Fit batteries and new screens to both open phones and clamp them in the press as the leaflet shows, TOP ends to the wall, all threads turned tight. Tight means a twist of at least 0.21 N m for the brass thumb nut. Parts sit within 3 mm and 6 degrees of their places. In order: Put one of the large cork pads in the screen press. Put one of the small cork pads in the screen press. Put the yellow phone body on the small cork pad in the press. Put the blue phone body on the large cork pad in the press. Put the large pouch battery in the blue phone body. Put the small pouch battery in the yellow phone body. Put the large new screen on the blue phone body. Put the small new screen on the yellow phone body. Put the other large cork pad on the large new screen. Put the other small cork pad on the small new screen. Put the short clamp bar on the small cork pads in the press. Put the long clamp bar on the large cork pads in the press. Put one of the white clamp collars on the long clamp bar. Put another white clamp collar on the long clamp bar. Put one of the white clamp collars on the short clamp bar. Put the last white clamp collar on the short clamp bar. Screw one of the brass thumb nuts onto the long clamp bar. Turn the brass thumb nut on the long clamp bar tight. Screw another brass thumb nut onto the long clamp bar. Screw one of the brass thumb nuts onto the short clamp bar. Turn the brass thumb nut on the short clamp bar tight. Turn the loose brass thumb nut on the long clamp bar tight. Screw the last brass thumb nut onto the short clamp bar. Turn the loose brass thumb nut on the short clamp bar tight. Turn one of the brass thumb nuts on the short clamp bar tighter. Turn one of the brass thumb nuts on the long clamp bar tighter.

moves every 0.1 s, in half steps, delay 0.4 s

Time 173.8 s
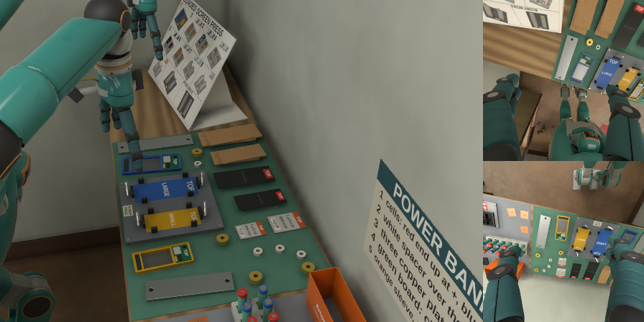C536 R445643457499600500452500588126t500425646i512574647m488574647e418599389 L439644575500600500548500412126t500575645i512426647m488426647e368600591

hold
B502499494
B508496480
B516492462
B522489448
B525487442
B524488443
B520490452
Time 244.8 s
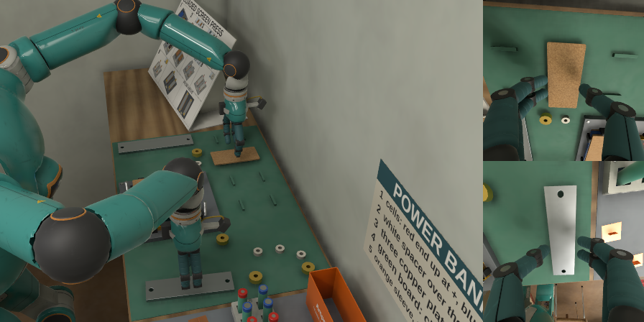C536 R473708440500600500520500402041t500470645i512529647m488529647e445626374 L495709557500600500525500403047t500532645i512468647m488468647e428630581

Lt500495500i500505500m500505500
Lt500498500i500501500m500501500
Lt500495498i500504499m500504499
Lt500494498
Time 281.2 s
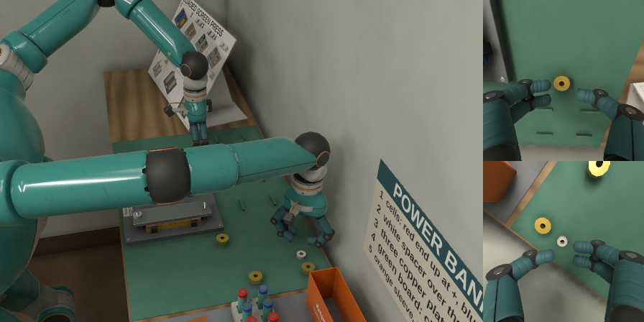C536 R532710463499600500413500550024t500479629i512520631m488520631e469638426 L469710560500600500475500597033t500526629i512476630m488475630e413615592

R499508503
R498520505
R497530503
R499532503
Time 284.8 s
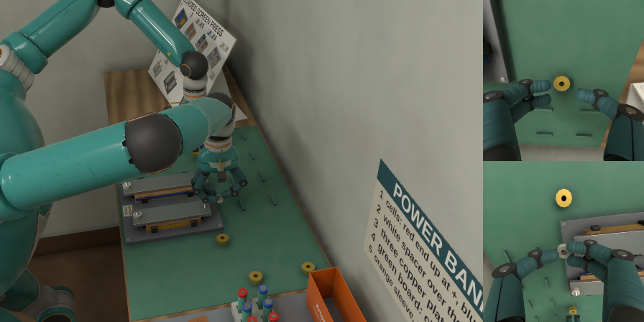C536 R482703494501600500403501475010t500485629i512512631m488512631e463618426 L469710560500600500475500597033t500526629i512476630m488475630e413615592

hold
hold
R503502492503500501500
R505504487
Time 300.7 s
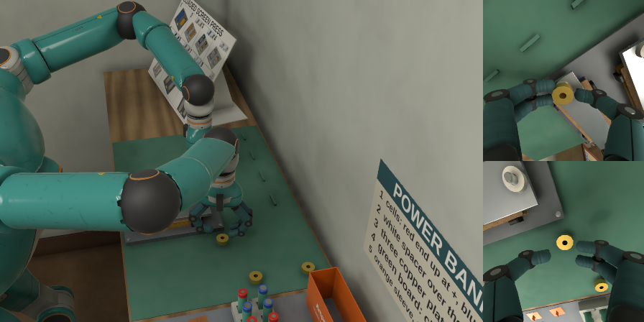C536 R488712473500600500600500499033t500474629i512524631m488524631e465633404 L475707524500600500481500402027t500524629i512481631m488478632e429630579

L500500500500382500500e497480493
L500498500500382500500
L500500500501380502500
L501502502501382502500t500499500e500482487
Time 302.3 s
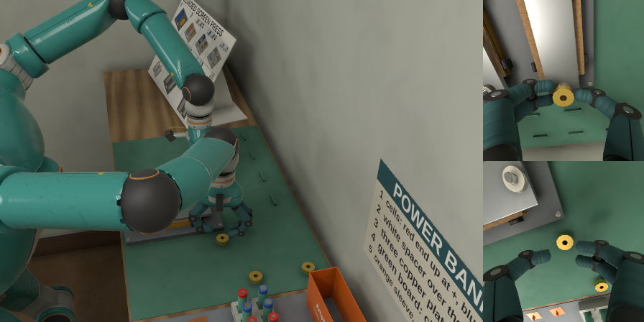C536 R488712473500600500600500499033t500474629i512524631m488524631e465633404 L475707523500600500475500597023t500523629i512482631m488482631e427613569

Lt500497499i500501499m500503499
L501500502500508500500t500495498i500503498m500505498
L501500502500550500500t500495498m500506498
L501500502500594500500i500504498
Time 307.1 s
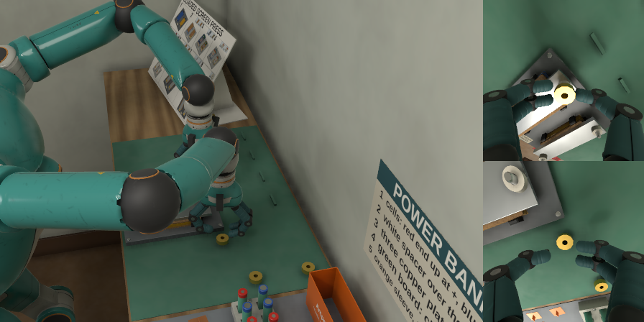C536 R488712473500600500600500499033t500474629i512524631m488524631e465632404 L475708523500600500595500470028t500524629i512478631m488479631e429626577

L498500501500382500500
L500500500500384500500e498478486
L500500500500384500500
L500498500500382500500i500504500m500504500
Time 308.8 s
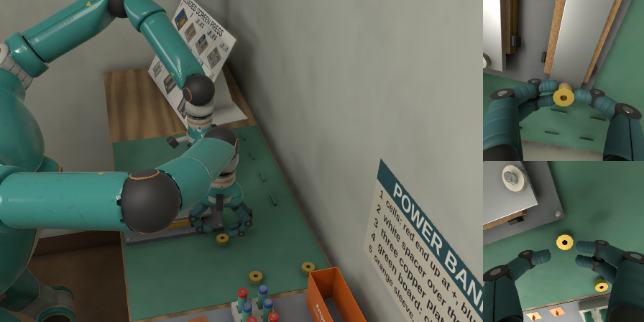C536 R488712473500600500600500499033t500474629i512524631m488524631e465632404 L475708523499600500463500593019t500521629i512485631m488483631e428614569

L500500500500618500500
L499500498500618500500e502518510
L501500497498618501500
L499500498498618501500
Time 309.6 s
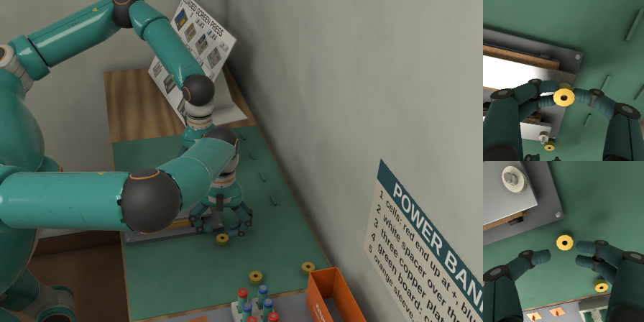C536 R488712473500600500600500499033t500474629i512524631m488524631e465633404 L475708524500600500598500520018t500521629i512486631m488484630e429624577

L496500495500618500500e501514506
L496502495500618500500
L494502496500618500500
L495500498500618500500e500508504
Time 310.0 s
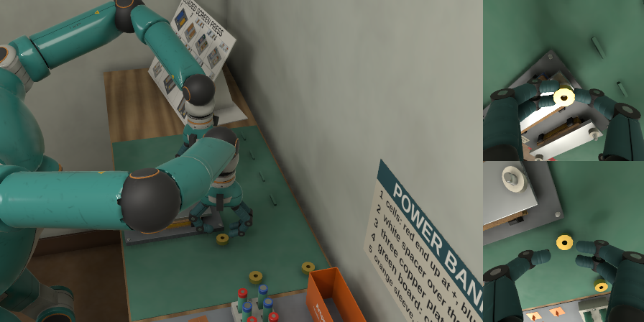C536 R488712473500600500600500499033t500474629i512524631m488524631e465632404 L475708524500600500576500436018t500521629i512486631m488484630e429628578

L495500498500620500500
L495502498500618500500
L493502499500618500500
L493502499500618500500e500510504
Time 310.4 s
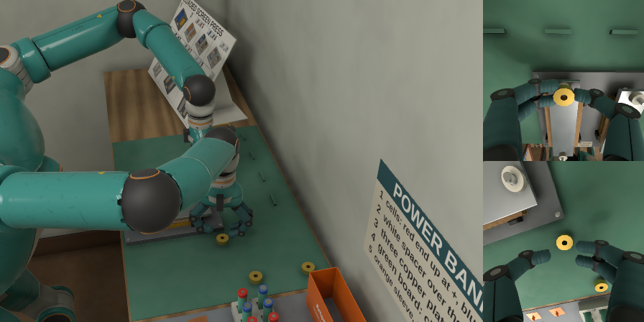C536 R488712473500600500600500499033t500474629i512524631m488524631e465633404 L475708524501600500497500400018t500521629i512486631m488484630e429631579

L494502501500618500500
L494500501500618500500
L496502502500612500500t500496498i500504499e498508505
L496502502500586500500t500499499i500501499m500502499
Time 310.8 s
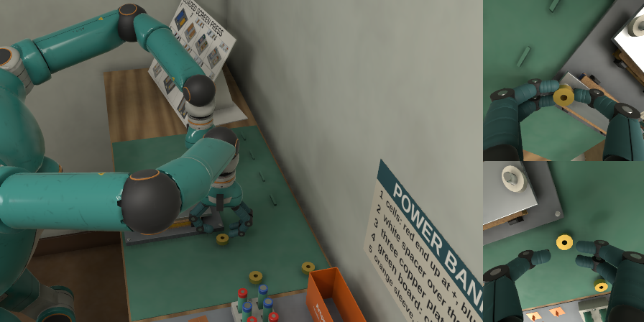C536 R488712473500600500600500499033t500474629i512524631m488524631e465633404 L475708523501600500420500440018t500520629i512486631m488483630e429634580

L496502502500554500500t500501500i500499500m500499500
L496502502501510502500t500502500i500498500m500498500
L498502501501468502500t500504500i500497500m500497500
L498502501500428500500t500504500i500497500m500497500
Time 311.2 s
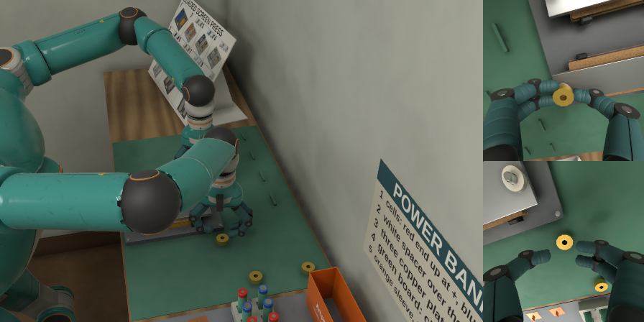C536 R488712473500600500600500499033t500474629i512524631m488524631e465632404 L475708523501600500402501520019t500520629i512486631m488483631e429636581

L498500501500398500500t500501500e500486496
L500498500500386500500
L500500500501382502500i500499499
L500500500501384502500i500500499
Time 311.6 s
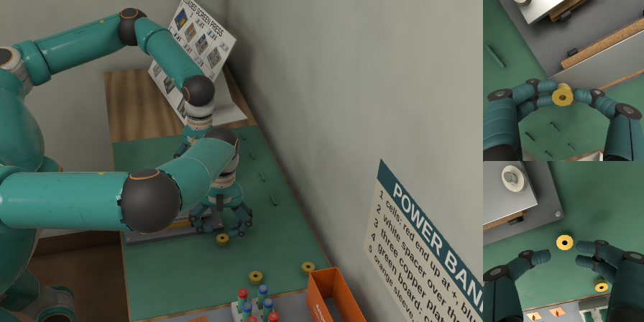C536 R488712473500600500600500499033t500474629i512524631m488524631e465633404 L475708523500600500401500516025t500523629i512483631m488480631e429636581

L500500500500384500500e499482494
L500500500500384500500
L500500500500384500500
L500500500501382502500i500498500
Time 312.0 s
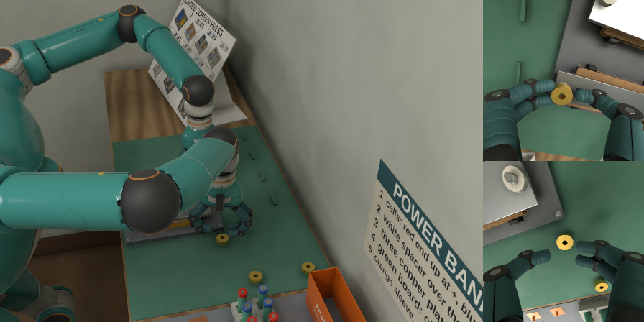C536 R488712473500600500600500499033t500474629i512524631m488524631e465633404 L475708523500600500424500435027t500523629i512480631m488479631e429634580

L500498500501382502500
L500500500502382499500e497480495
L500500500502384499500t500495500i500505500m500505500
L500500500500384500500t500494500i500505500
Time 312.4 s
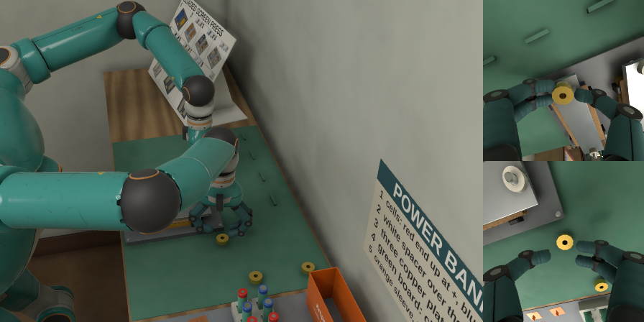C536 R488712473500600500600500499033t500474629i512524631m488524631e465633404 L475708523500600500502500400027t500523629i512480631m488479631e429630579

L500500500500390500500t500498500i500505500m500505500e498484492
L499500503501432502500t500501500m500506500
Li500500499m500505500
Lm500506500
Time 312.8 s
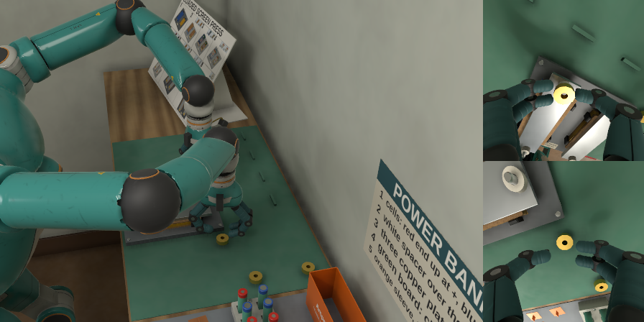C536 R488712473500600500600500499033t500474629i512524631m488524631e465633404 L475708523500600500579500439024t500521629i512481631m488481631e429627578

L501500502500500500500t500498499i500502499m500501499
L501502502500508500500t500495498i500503499m500501498
L501502502500550500500t500493497i500505498m500503497
L501500502500594500500i500504499
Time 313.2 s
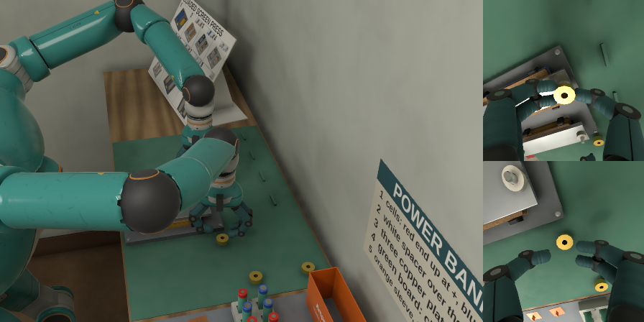C536 R488712473500600500600500499033t500474629i512524631m488524631e465633404 L475708523500600500597500476021t500523630i512483631m488486631e429625577

L500500500499612498500t500494498i500505499e501512506
L500500500499616498500t500495498
L500500500498618501500i500505498
L500500500498616501500t500495498e501514506
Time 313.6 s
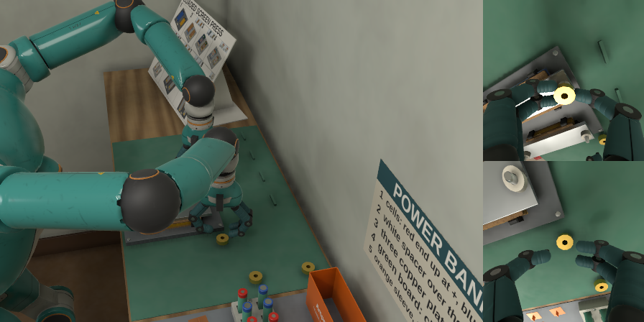C536 R488712473500600500600500499033t500474629i512524631m488524631e465633404 L475708523500600500587500451019t500521629i512484630m488487630e429628578

L500500500499616498500
L499500498499616498500m500504499
L499500498500616500500e503512501
L499500498500618500500i500506498
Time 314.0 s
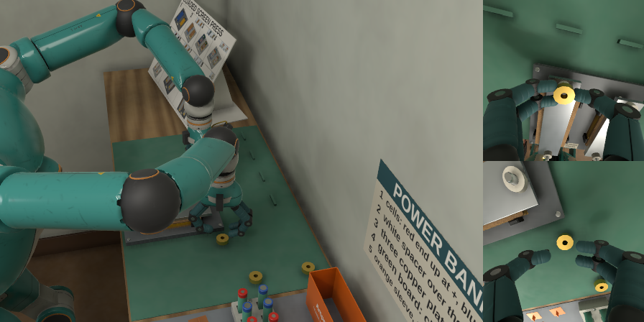C536 R488712473500600500600500499033t500474629i512524631m488524631e465633404 L475708524500600500518500402018t500521629i512484630m488486630e429630579

L498502496500618500500m500504498
L498500496500618500500e501510502
L498500496498618501500
L497502497498610501500
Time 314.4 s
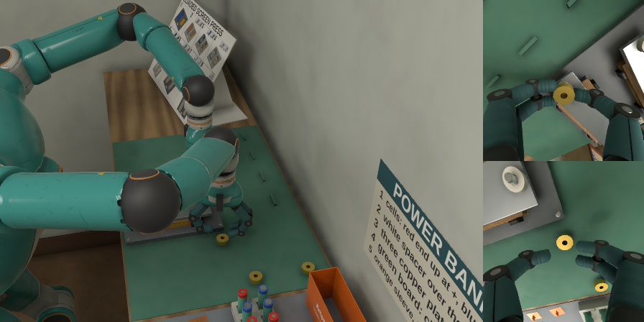C536 R488712473500600500600500499033t500474629i512524631m488524631e465633404 L475708524500600500435500424018t500520629i512484630m488486631e429633580

L497502497500568500500
L497500497500524500500
hold
hold
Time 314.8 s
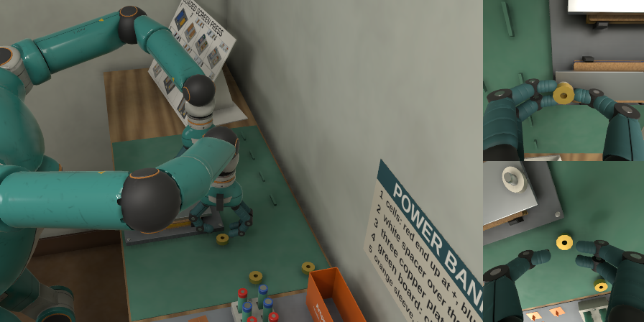C536 R488712473500600500600500499033t500474629i512524631m488524631e465632404 L475708524500600500400500502018t500520630i512483631m488486631e429636581

R500502500500490500500 Lt500497499i500505498m500503499
R500504500500480500500 L497498497500498500500t500499499i500502499m500501499
R501506502500470500500 L495488498500492500500t500501500i500499500m500499500
R501508502500460500500 L495476498500482500500t500502500i500498500m500498500
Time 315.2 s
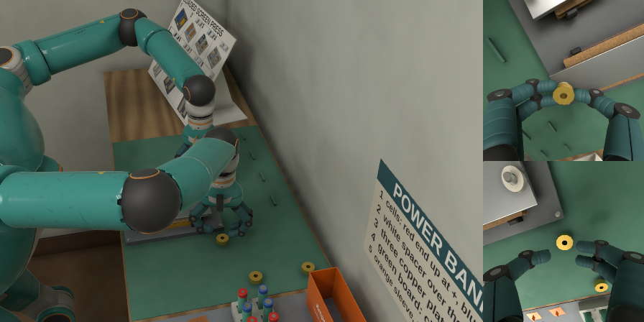C536 R488712473500600500600500499033t500474629i512524631m488524631e465632404 L475708524500600500403500523018t500520629i512483631m488486631e429637581

R501512502500452500500 L496470502501456502500t500504500i500497500m500498500e494474501
R501516502500452500500 L497472508501430502500t500501500i500501500m500501499e494474501
R501520502501462497500 L499478512502410499500t500504500i500496500m500496499e491474504
R501524502501476497500 L499482512502398499500i500495500m500493499e491478504
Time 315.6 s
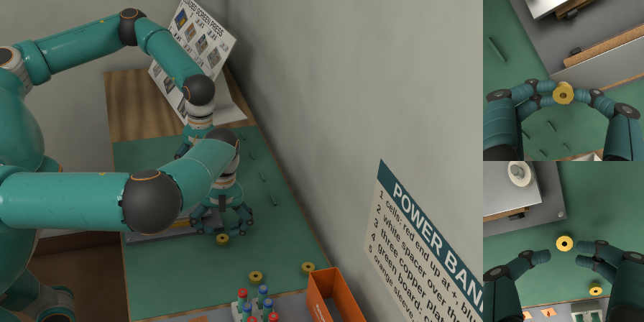C536 R488713473499600500599501517033t500474629i512524631m488524631e465634405 L475707524500600500402500519021t500521630i512482631m488484632e429635582

R500524500500490500500 L499486512501392502500e493480503
R503516501t500506501i500496500m500495500 L499488512500390500500t500501500
R500512500i500495500 L497494512500392500500i500499499
Rt500506500i500495500m500495500 L499490512500392500500
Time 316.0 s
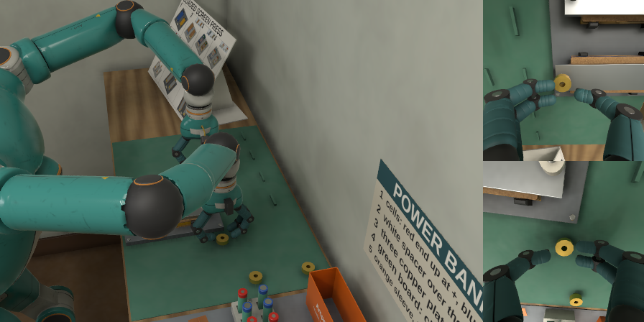C536 R488717474500600500588500547033t500474629i512524631m488524631e466637405 L474701526500600500407500463027t500524630i512479631m488481631e427630582

R500502500i500495500m500495500 L500496513501392502500e492482502
Ri500495500m500495500 L500498513501390502500e492482502
Rt500497500i500500499m500495500 L499496512500390500500e492482502
Rt500499499i500499499m500499499 L499496512500390500500e492482502
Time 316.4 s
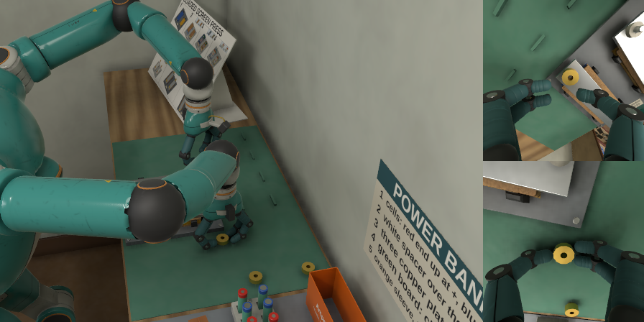C536 R488720474500600500587500549025t500479630i512521631m488520631e466638406 L474698528500600500465500406033t500526629i512476631m488476631e425626583

Rt500502498i500498499m500499499 L499500512500392500500e494486501
Rt500504498i500497499 L499502512500392500500e493482499
R500498500t500503499i500498499m500500499 L497500512501392502500
R500494500i500498499m500499499 L499498512501392502500
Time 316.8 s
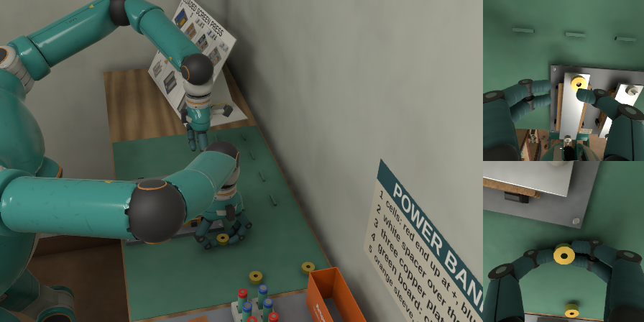C536 R488720474500600500587500549022t500478630i512518631m488516631e466638406 L474698531500600500546500411033t500526630i512476630m488476631e423622584

R498484501 L499500512501392502500
R495470503500496500500t500504499i500496499m500497499 L498500514500390500500
R484456512500488500500 L497500512502390499500e490478498
R467444524500478500500 L497500512501392502500e492476493
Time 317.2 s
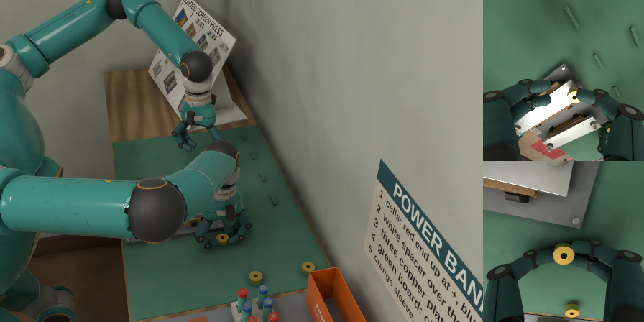C536 R488720474500600500587500549020t500480629i512518630m488516630e466638406 L473698534500600500597500474033t500526630i512476630m488476631e422619584

R446446536500464500500i500495498 L499500512500392500500
R433458546500454500500t500504498 L500500513500394500500
R425472552498448501500t500505498m500497499e505480540 L499498512500402500500
R419486555498446501500i500494498e507486548 L498500510501414502500
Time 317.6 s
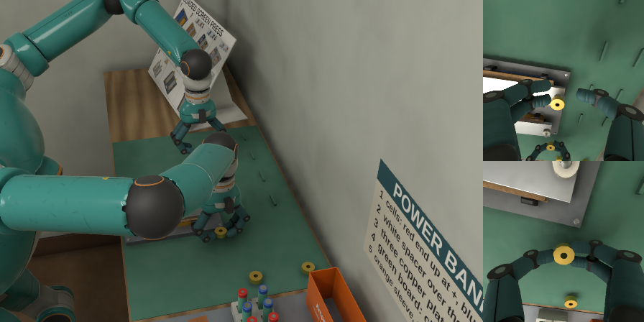C536 R486712476500600500584500554019t500480629i512518631m488515630e465633406 L473698536500600500584500554033t500526630i512476630m488476631e420615583

R421496554500446500500e506494552 L499504507500442500500
R422498556500444500500e506496557 L502504504500466500500
R420500556501444502500e504498562 L501504502500484500500
R421500554501446502500
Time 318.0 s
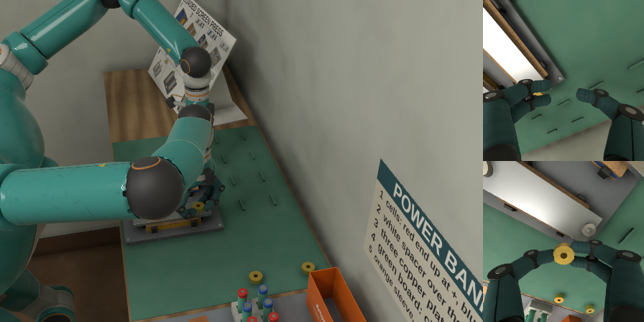C536 R470704486500600500559500581019t500481629i512518630m488515630e466630414 L472698539500600500523500597033t500526630i512476630m488476631e419611582

R419500555500446500500
R421500554500448500500
R431500547500452500500
R443500539501460502500
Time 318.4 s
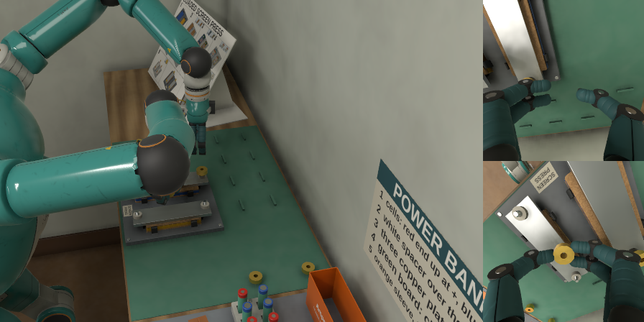C536 R453704498500600500520500598019t500481629i512517631m488515630e467629428 L473698540500600500499500600033t500526630i512476630m488476631e418611582

R460502527501474502500
R478506515500486500500
R492504506502494499500
hold
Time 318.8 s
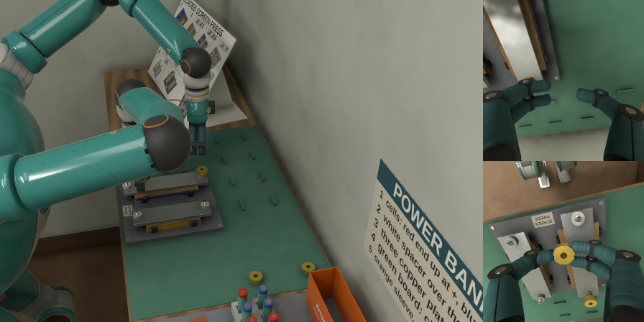C536 R437704509500600499482501598019t500481629i512517631m488515630e466630443 L472699540500600500500500600033t500526630i512476630m488476631e419611582

R500500500501500502500
hold
hold
R495500498499502503500
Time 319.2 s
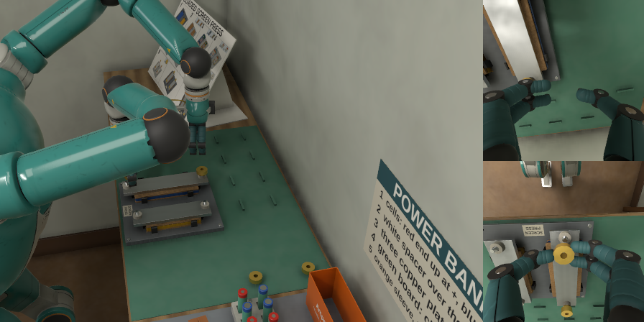C536 R432705512500600500472500596019t500481629i512517631m488515630e465631446 L472699540500600500500500600033t500526630i512476630m488476631e418611582

R488502499496502506500
R487504500496502506500
R488504499498502505500i500494497m500497500
R495504498
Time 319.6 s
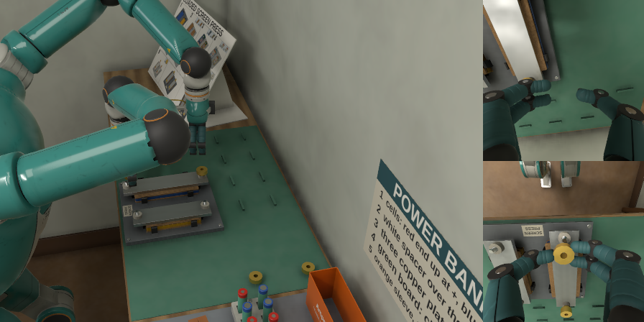C536 R432705512499600500472500596019t500481629i512517631m488515630e465631446 L472699540500600500500500600033t500526630i512476630m488476631e418611582

R500506500
R500508500
R500510500
R500510500e499498503
